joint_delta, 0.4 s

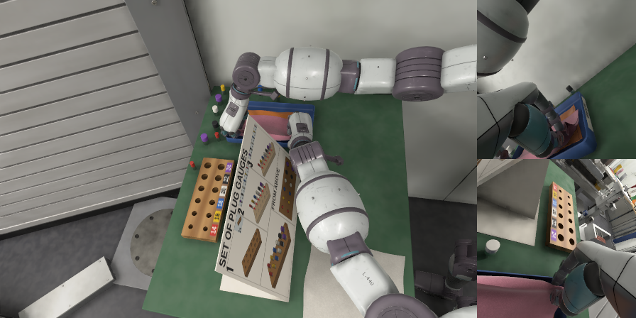R joints 67 11 -25 40 40 -70 -66, 925 -210 56, 13 -33 -93, 41 88 -26, 0, tips 22 51 151, 30 69 154, 6 65 153. L joints 70 17 -87 77 72 -16 -22, 729 -229 53, 30 -34 -89, -24 88 -42, 0, tips 22 -50 152, 30 -68 154, 6 -65 152. Torso joints 555. Base. Camera 596 404 945, 27 -47 -84, -94 -30 -14

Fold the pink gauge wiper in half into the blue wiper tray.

R501501501499502500497515t500486502i500512501m500517502 L500497502499495497505514t500512501i500488500m500485502 B500500500
